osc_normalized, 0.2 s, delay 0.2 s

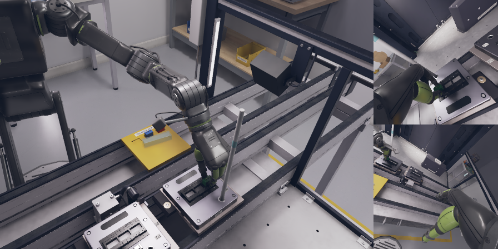R 355 64 435, 0 0 -100, 100 0 0, 96, tips 15 -12 123, 21 106 124, 4 106 125, -13 107 122, -28 104 102. L 660 474 161, 4 3 -100, -96 -26 -4, 2, tips 15 -34 125, 16 -59 126, 7 -45 65, -10 -42 58, -21 -41 53. Base. Camera 1071 199 763, -68 33 -66, 39 92 6

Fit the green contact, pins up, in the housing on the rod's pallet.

[0.000, 0.000, 0.000, 0.000, 0.000, 0.000, -1.00, 0.000, 0.000, 0.000, 0.000, 0.000, 0.000, 0.000, 0.000, 0.000, 0.000, 0.000, 0.000, 0.000, 0.000, 0.000, 0.000, 0.000, 0.000, 0.000, 0.000, 0.000, 0.79, 0.002, 0.028, 0.000, -0.004, -0.028, 0.002, 0.000, 0.000, 0.000, 0.000, 0.000, 0.000, 0.000, 0.000, 0.000, 0.000, 0.000, 0.000]
